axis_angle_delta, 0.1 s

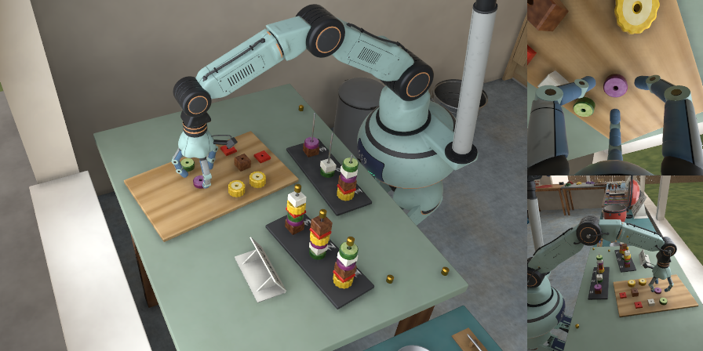R 606 12 49, -1 0 -100, 86 50 -1, 64, tips 0 -40 146, 35 20 146, -34 20 146. Base. Camera 927 1045 1054, -32 -65 -69, -90 43 2

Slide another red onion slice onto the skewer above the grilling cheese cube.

position: 0.0 0.0 -0.9; rotation: 0.01 -0.98 0.22 0.1; gripper: 5.1; thumb: 0.0 1.1 0.0; index: -1.0 -0.6 0.0; middle: 1.0 -0.6 0.0
base: 0.0 0.0 0.0
